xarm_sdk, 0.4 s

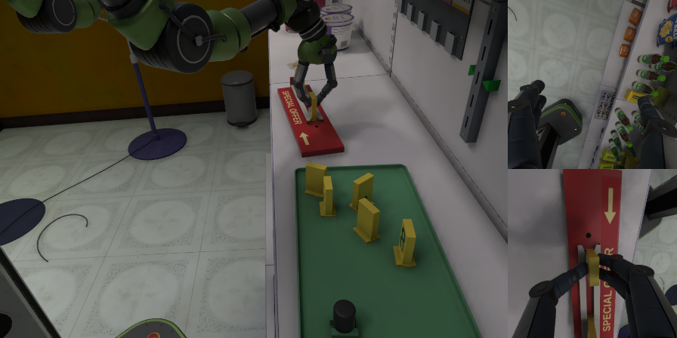R 649 -149 1034, -21 -5 -98, -85 51 16, 6, tips 0 -12 144, 12 12 145, -12 10 146. L 639 497 1054, 14 3 -99, 82 -56 10, 126, tips 0 75 145, 12 -74 147, -12 -74 147. Base. Camera 7 -724 1438, 50 65 -57, 75 -66 -10
right.set_servo_cartesian([648.8, -149.5, 1033.8, 170.7, -8.7, -119.4])
right.set_gripper_position(41)
right.move_thumb(0.0, -12.1, 143.9)
right.move_index(11.5, 12.3, 145.4)
right.move_middle(-11.5, 9.7, 145.9)
left.set_servo_cartesian([639.1, 496.6, 1053.8, 174.1, -6.1, 56.3])
left.set_gripper_position(850)
left.move_thumb(0.0, 75.2, 145.4)
left.move_index(11.5, -74.1, 146.5)
left.move_middle(-11.5, -74.1, 146.5)
base.move(0.0, 0.0, 0.0)

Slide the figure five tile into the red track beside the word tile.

right.set_servo_cartesian([694.5, -85.8, 1033.7, 171.1, -8.5, -119.5])
right.set_gripper_position(0)
right.move_thumb(0.0, 13.1, 130.7)
right.move_index(11.5, -11.3, 133.5)
right.move_middle(-11.5, -16.1, 131.0)
left.set_servo_cartesian([639.7, 497.0, 1053.3, 174.1, -6.1, 56.3])
base.move(-0.1, 0.3, 0.0)
